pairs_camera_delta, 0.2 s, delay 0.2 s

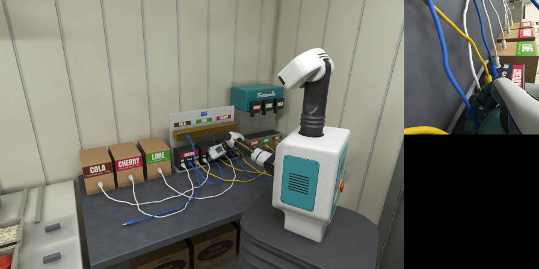R 64 161 1591, -24 48 84, -88 26 -40, 5, tips 18 33 106, 18 60 108, 6 46 62, -10 43 55, -22 42 50. Base. Camera 753, 0 -94 -35

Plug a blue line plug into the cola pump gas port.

position x=-2 y=-5 z=+7 rotation rx=+6.0 ry=-1.8 rz=+2.8 grip=-5 thumb thumb_x=+1 thumb_y=+14 thumb_z=-8 index index_x=+3 index_y=-15 index_z=-9 middle middle_x=+0 middle_y=+0 middle_z=+0 ring ring_x=+0 ring_y=+0 ring_z=+0 little little_x=+0 little_y=+0 little_z=+0 | base forward=+0 left=+0 turn_left=+0.0
